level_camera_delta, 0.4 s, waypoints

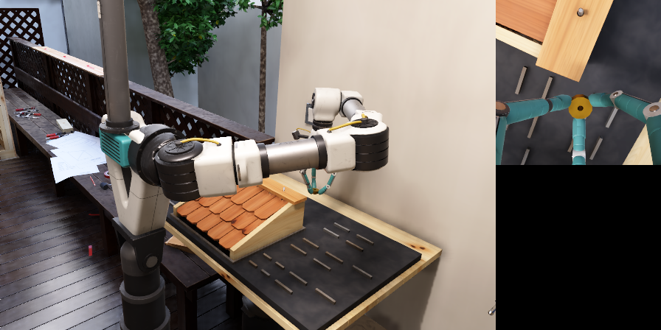R 236 577 1176, -1 100 0, 84 0 53, 21, tips 0 -15 200, 16 11 202, -14 9 201. Base. Camera 764, 1 39 92, 100 -3 0

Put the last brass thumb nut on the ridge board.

R443479531500426500485t500513496i484490494m514492495 B500500500
